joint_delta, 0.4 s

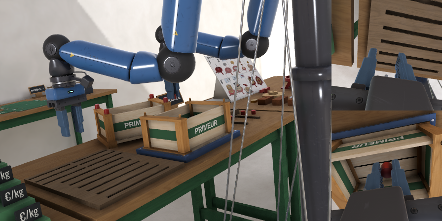R joints -21 10 99 0 -109 20, 462 -67 170, 0 -1 -100, 1 -100 1, 19. L joints 31 5 105 0 -110 -30, 407 411 167, 0 0 -100, 2 -100 0, 34. Torso joints 825. Base. Camera -490 938 383, 69 -70 -19, -72 -68 -13

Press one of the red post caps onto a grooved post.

R393575385504542608481 B500500500
